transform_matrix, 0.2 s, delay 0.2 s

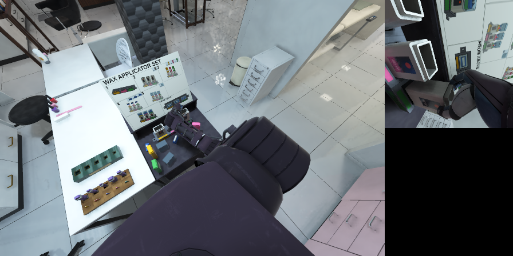R 479 -332 129, -12 -66 -74, 98 -18 0, 34, tips 12 15 105, 20 62 105, 6 62 105, -9 35 48, -18 35 44. Base. Head -44 61. Camera 98 -48 783, 35 -34 -87, -69 -72 0
matrix: 0.133 0.984 -0.120 0.479 0.733 -0.179 -0.657 -0.332 -0.668 0.000 -0.745 0.129; gripper: 0.034; thumb: 0.012 0.015 0.105; index: 0.020 0.062 0.105; middle: 0.006 0.062 0.105; ring: -0.009 0.035 0.048; little: -0.018 0.035 0.044
base: 0.000 0.000 0.000
head: -0.766 1.064

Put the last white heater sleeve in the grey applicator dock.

matrix: 0.139 0.983 -0.124 0.481 0.740 -0.186 -0.646 -0.329 -0.658 -0.002 -0.753 0.128; gripper: 0.020; thumb: 0.012 0.023 0.103; index: 0.019 0.059 0.105; middle: 0.005 0.058 0.104
